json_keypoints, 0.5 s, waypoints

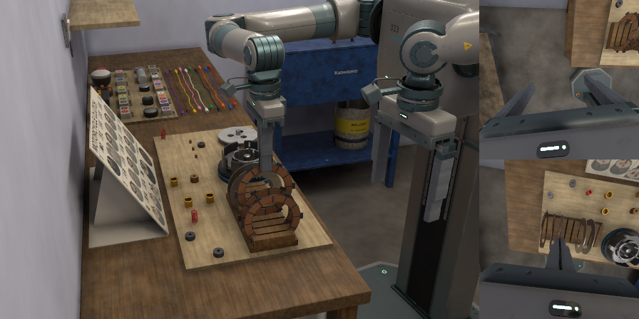R 552 52 995, 0 3 -100, -16 -99 -3, 3. L 455 393 1080, 0 0 -100, 0 -100 0, 128. Base. Camera 1021 976 1552, -36 -81 -46, -91 41 -2
{"right": {"points": [552.1, 48.4, 1115.2, 554.1, 62.9, 995.6, 550.4, 40.4, 994.9]}, "left": {"points": [455.3, 392.8, 1199.8, 455.3, 318.6, 1080.0, 455.1, 466.6, 1079.6]}, "base": [0.0, 0.0, 0.000]}

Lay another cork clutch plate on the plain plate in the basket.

{"right": {"points": [559.1, -51.6, 1208.3, 552.9, 0.9, 1100.1, 551.7, -17.8, 1093.0]}, "left": {"points": [455.2, 391.6, 1200.2, 455.3, 317.5, 1080.2, 455.1, 465.5, 1080.1]}, "base": [0.0, 0.1, 0.000]}
